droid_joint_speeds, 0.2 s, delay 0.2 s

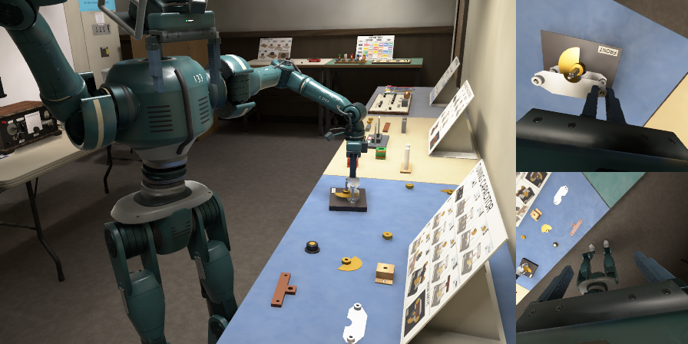R joints 152 27 -121 89 -38 97 -130, 393 -137 510, 0 0 -100, 0 -100 0, 110. L joints 90 114 -113 100 -94 67 24, 203 600 86, 0 -1 -100, -61 79 -1, 15. Torso joints 495. Base. Camera 1123 -587 631, -72 60 -34, 65 76 -4

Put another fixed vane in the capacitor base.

[0.00, 0.00, 0.00, 0.00, 0.00, 0.00, 0.00, 0.00, 0.10, -0.09, -0.29, -0.11, -0.02, -0.20, 0.00, 1.00, 0.001, 0.000, 0.000, 0.00]
